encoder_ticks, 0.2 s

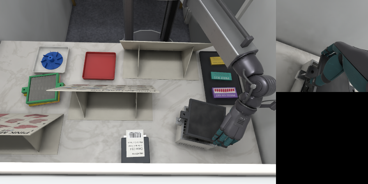R joints -17 92 310 -27 -67 43, 908 190 196, -3 -6 -100, 92 -38 0, 84, tips 16 -3 123, 21 94 122, 4 96 123, -13 99 120, -28 91 103. Torso joints 704. Base. Camera 1035 -166 902, -40 4 -92, 3 100 3
1855,3099,310,1736,1288,2542,84,16,-3,123,21,94,122,4,96,123,-13,99,120,-28,91,103,704,0,0,2048

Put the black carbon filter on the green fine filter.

1855,3108,312,1736,1279,2538,69,20,64,100,19,59,122,4,70,120,-12,89,122,-28,91,104,704,0,0,2048
